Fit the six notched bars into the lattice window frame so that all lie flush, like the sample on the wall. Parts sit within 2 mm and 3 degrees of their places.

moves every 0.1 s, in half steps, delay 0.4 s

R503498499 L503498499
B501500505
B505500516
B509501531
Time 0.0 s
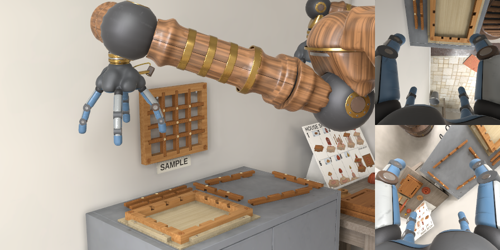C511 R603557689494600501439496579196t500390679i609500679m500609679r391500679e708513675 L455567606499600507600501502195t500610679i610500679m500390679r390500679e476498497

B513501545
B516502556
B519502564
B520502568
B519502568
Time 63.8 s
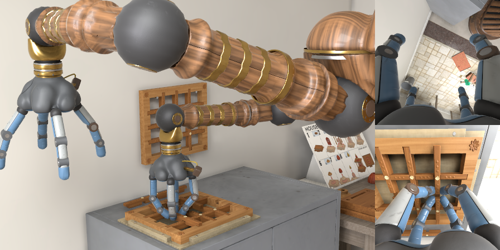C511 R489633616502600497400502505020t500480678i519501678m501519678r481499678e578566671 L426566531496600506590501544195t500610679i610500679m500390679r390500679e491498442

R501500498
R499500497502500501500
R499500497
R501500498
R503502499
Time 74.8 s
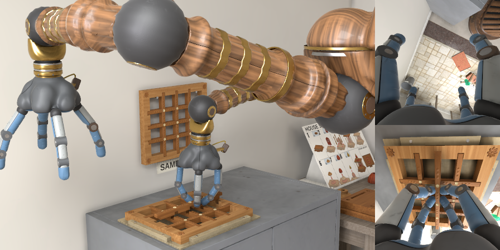C511 R506628631494600507496507400021t500480678i520501678m500520678r480500678e593540689 L425567531496600506590501544195t500610679i610500679m500390679r390500679e490497442

R502508501
R502506501
hold
R504500502502502501500
R504500502502504501500
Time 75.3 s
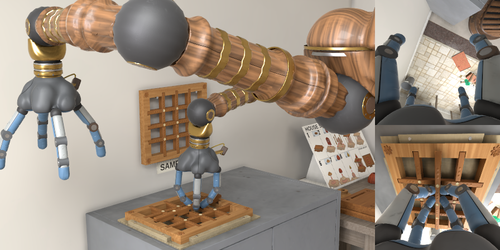C511 R505630631494600508497508400021t500480678i520501678m500520678r480500678e591541688 L426566531496600506590501544195t500610679i610500679m500390679r390500679e490497442

R502502501499504502500
R502502501
R502504501496498503500
R502504501495496504500t501503499m496496498r504503499
R503504499t501503498i494495497m496495497r504503498
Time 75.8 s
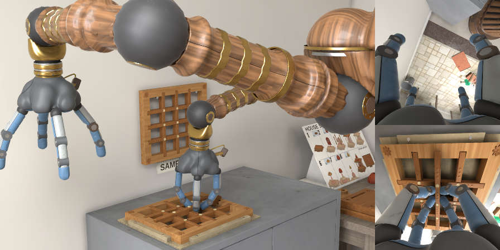C511 R505632631494599509495509400021t500480678i520501678m500520678r480500678e591541688 L426566531496600506590501544195t500610679i610500679m500390679r390500679e490497442

R504502497498500504500t501503499i495495498m496496498
R505502498t501502499i497496498m497497499r503503499
R506500496t501502499i496496498r503503499
Rt501503498i495496497m496497498r504503498
Rt501503499i496496498m496498499
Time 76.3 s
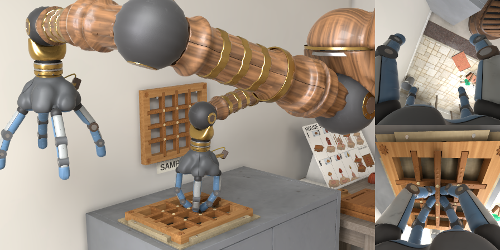C511 R505633631492599506496506400020t500480678i519501678m500520677r480500678e593543689 L426566531496600506590501544195t500610679i610500679m500390679r390500679e490497442

R504500502501500498500m496498499
Rt501504498i495496497m496497498r505504497
R502502501
Rt501503499i497497499m497499500r503503499
Rt501503499i496496499m496498500r503504499
Rt501504498i496496498m496498499r504504498
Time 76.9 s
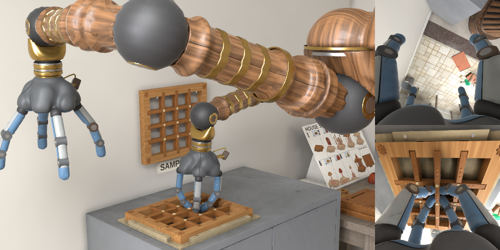C511 R505633631491599506496506400020t500480679i519500678m500519677r480499678e593543689 L425567531496600506590501544195t500610679i610500679m500390679r390500679e490497442

Rt501504497i495496497m496497498r505504497
Rt500503498i497497498m498498499r503502498
R502498501t500500501i499500500m499500500r500501500
Rt500499501i501500501m500501501r499500501
R504496502t500498500i502500500m500502500r498500500
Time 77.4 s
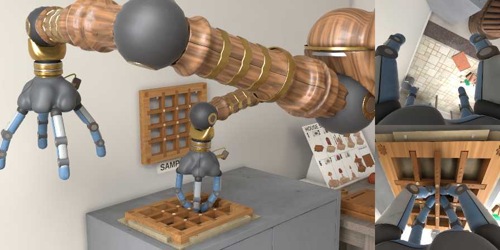C511 R505633631492599506496506400020t500480679i519501678m500519677r480499678e593543689 L426566531496600506590501544195t500610679i610500679m500390679r390500679e490497442

R504496500t500497500i502499500m499503500r497500500
R504494500i503499500
R502490501497500496500t500497500m499502500
R502480501490500488500m499502500
R503476499488500485500t500499500m500501500e485494490
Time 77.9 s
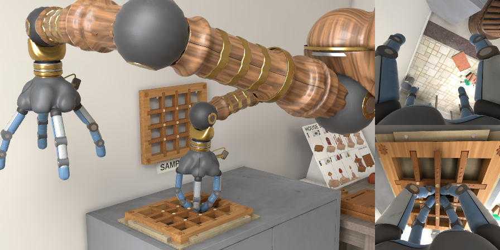C511 R505633631492599506496506400022t500479679i520502678m501520678r479499678e593543689 L425567531496600506590501544195t500610679i610500679m500390679r390500679e490497442

R507480495m500500501r500501500
R512488490i501499500m500501501r499501500
R514494489m500501501
R514496491
R511498492r499500501
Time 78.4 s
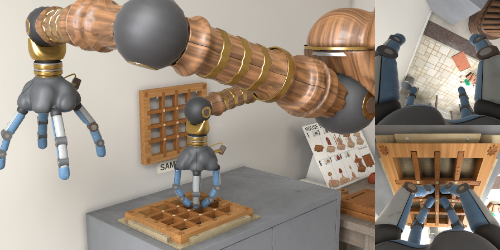C511 R506629631499600501496501400028t500475679i523501678m500523677r476499678e592542688 L426566531496600506590501544195t500610679i610500679m500390679r390500679e490497442

hold
hold
hold
R504498500
hold
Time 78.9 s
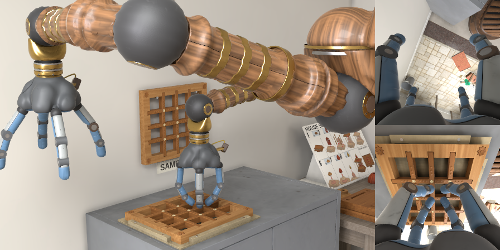C511 R508628628500600500496500400029t500475679i524500678m500524678r475500678e592541689 L426566531496600506590501544195t500610679i610500679m500390679r390500679e490497442

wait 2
R503502499
R503508499
R504510500
R504510500
R504510502
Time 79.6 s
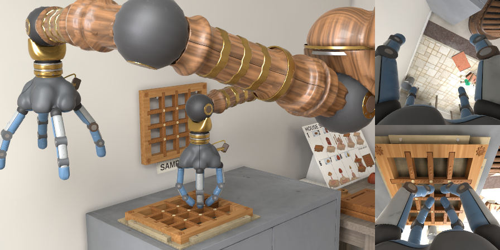C511 R508628628500600500496500400029t500475679i524500678m500524678r475500679e592542689 L426566531496600506590501544195t500610679i610500679m500390679r390500679e490497442

R502508501
R503504499i501500500
hold
R504504500
hold
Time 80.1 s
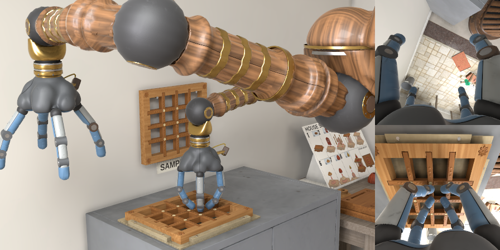C511 R508631628500600500496500400029t500476679i524500678m500524678r475500679e592543689 L426566531496600506590501544195t500610679i610500679m500390679r390500679e490497442

hold
R504492500t500494500i505500500m500506500r494500500
R504478500t500486500i510500500m500511500r487500500
R504460500t500484500i514500500m500515500r485500500e497476501
R510446498501502503500t500490500r489500500e503468504
R525436495503502513500r495500500e526464520
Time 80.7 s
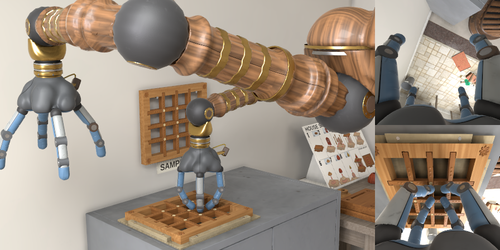C511 R508631628499600500496500400029t500476679i525500678m500524678r475500679e592543689 L426567531496600506590501544195t500610679i610500679m500390679r390500679e490497442

R543432491504500522500e548462534
R563428487506498532500e571464541
R570422487508498540500 Le492502507
R561432486508500533500
R541442490504500522500e540474514
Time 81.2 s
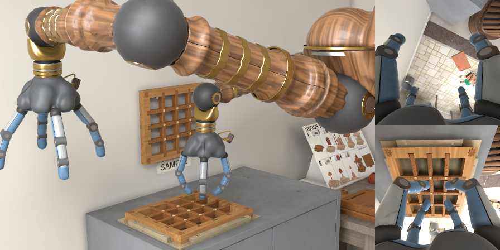C511 R512618627493600502495502400060t500460679i539500678m500539678r460500679e596536691 L426567531496600506590501544195t500610679i610500679m500390679r390500679e490497442

R520450497501500512500e525474508
R510466498500500504500e512484504
R504476500
R504486500
R503490499
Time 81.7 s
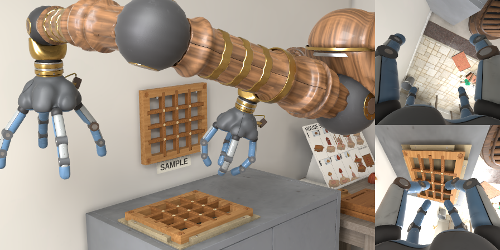C511 R525599624464593508495507400061t500460679i540500678m500540678r460500679e614526700 L426566531496600506590501544195t500610679i610500679m500390679r390500679e490498442

hold
hold
hold
hold
hold
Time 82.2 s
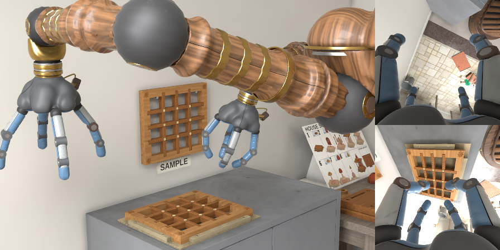C511 R525594624463593508495507400061t500460679i540500678m500540678r460500679e616523700 L426566531496600506590501544195t500610679i610500679m500390679r390500679e490497442

hold
hold
hold
hold
hold
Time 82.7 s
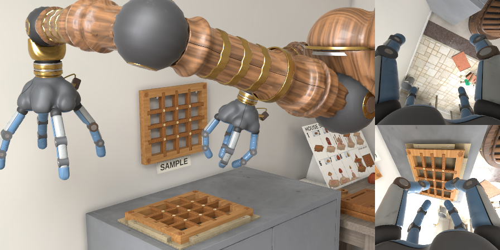C511 R525594624463593508495507400061t500460679i540500678m500540678r460500679e615523700 L426566531496600506590501544195t500610679i610500679m500390679r390500679e490497442

hold
hold
hold
hold
hold
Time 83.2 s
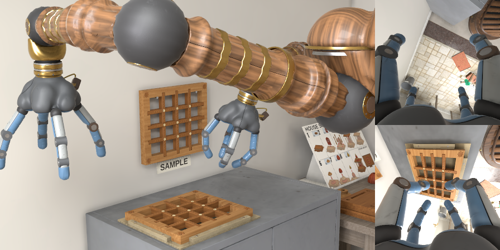C511 R525594624463593508495507400061t500460679i540500678m500540678r460500679e615523700 L426566531496600506590501544195t500610679i610500679m500390679r390500679e490497442

done
